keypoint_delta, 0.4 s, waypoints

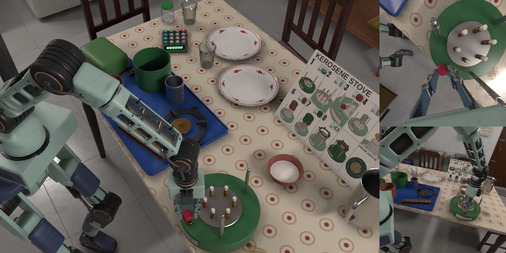R -27 1073 584, 0 100 0, 100 0 5, 31. Base. Camera 1958, -1 76 65, 100 2 0

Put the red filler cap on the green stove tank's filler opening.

R501517497508500497496499504 B500500500
